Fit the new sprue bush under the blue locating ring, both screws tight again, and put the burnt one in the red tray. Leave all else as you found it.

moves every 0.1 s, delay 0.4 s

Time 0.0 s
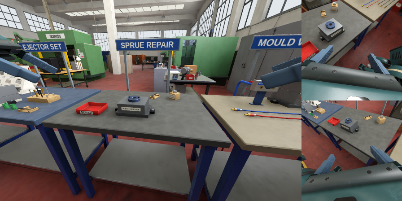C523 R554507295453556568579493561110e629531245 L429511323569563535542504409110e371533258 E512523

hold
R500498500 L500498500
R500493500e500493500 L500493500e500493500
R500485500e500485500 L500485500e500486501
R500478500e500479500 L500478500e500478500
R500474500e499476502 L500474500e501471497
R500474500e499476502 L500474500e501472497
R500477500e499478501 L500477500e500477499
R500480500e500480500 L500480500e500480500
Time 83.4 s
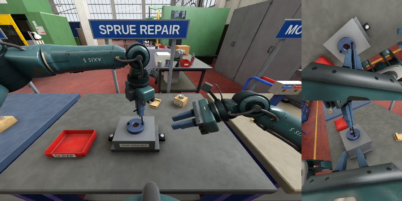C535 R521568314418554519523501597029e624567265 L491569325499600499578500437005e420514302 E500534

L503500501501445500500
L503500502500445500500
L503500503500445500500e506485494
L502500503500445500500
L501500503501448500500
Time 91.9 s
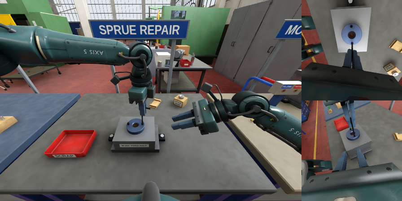C535 R521569314418554519523501597029e624567265 L493567326501600500531500595005e423505298 E500534

L497498498500557501500
L497499499500557500500
L496499500499557500500
L496498501500557500500e497508502
L497498501500557500500
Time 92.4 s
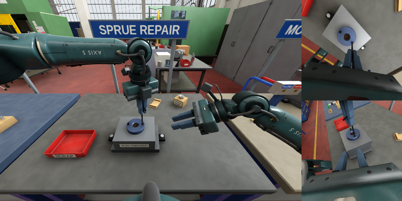C535 R521569314418554519523501597029e624567265 L492566324500600499595501532005e421511301 E500534

L497498501500557500500
L497499502500558500500
L498499503500558500500
L499500503500557501500
L500500504500557501500
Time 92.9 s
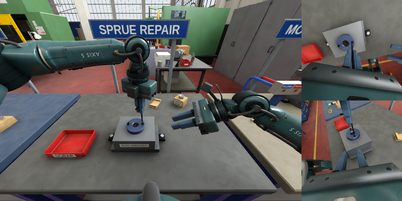C535 R521568314418554519523501597029e624567265 L491565325499600499576500435005e420516302 E500534

L500500504500558501500e502507503
L500500503500558500500e501505502
L501500503500558500500
L502500503500558500500
L503500503499557500500
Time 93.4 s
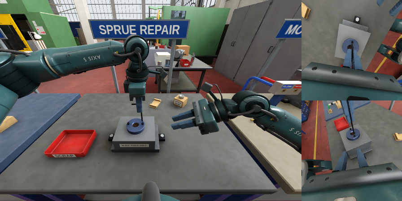C535 R521568314418554519523501597029e624567265 L490565326498600500483500401005e420521304 E500534

L503500502500557501500
L503500501500557501500e504503502
L504500500500558500500e501494499
L504500500500558500500e501495499
L503500499500558500500e502502501
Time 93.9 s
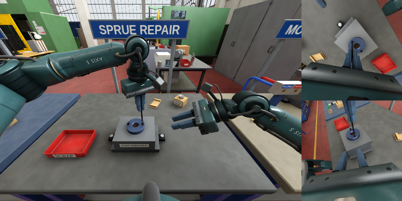C535 R521568314418554519523501597029e624567265 L491565328500600501407500464005e421525305 E500534

L503500498500557500500
L503500498500554500500
L502500498500536501500
L501500499500516501500
hold
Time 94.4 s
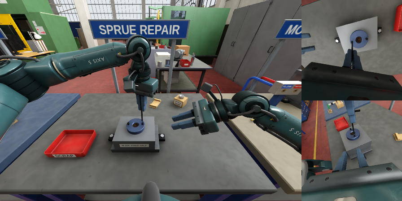C535 R521568314418554519523501597029e624567265 L493565328501600501421500562005e422525306 E500534

hold
L500505500
L500510500500499499500
L500511500
L499508501500497500500
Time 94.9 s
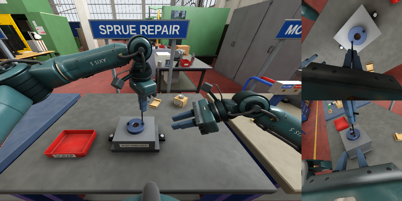C535 R521568314418554519523501597029e624567265 L493565327501600501446500584005e423527306 E500534

L499504501500486500500
L499503502500473500500
L498503502500459500500
L497501502500450500500e498492498
L497501501500446500500
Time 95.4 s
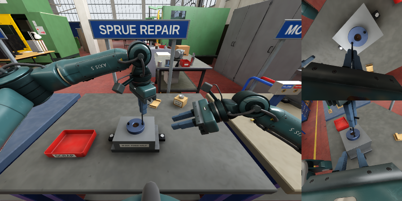C535 R521568314418554519523501597029e624567265 L493568327501600501439500579005e422529307 E500534

L496501500500444500500
L496501500500444500500
L497501499500445500500
L497501498500445500500e498491497
L497501498500444500500
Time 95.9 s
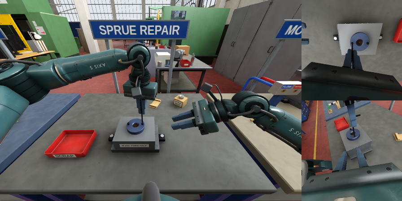C535 R521569314418554519523501597029e624567265 L492569328500600501400500505005e421526306 E500534

L498501497500444500500
L498501497500445500500
L499501497500445499500
L500501497500444499500e498490496
L501501497500444500500
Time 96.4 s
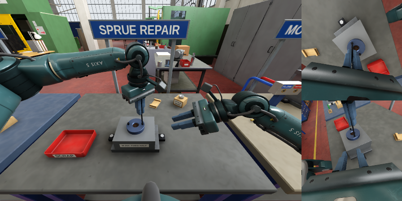C535 R521569314418554519523501597029e624567265 L490569327499600501442500418005e419522304 E500534

L502501497500445500500
L502501497500445500500
L502501498500444499500
L503501498500444500500e502488496
L503501499500445500500
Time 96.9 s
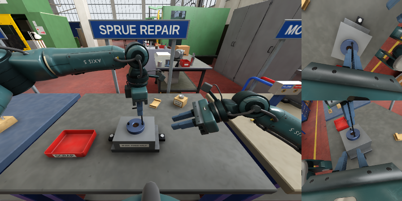C535 R521568314418554519523501597029e624567265 L490569325499600499537500407005e419517303 E500534

L504501499500445500500
L504501500501444500500
L503501501501444500500
L503501502500445500500
L503501502500445500500e505486494
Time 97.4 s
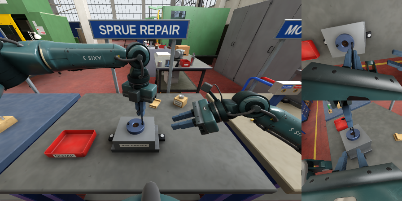C535 R521568314418554519523501597029e624567265 L491569324500600498598500481005e420512301 E500534

L502501502500444500500
L502501503500444500500
L501501503500448500500
L501501502500467501500
L500501501500487501500
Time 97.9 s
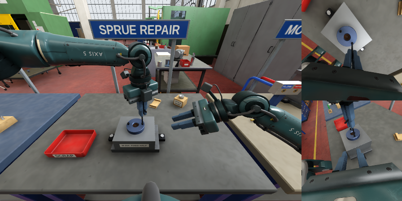C535 R521568314418554519523501597029e624567265 L493568325501600499569500572005e423505298 E500534

hold
hold
L500497500500504500500
L500493500500510500500
L499492499500528500500
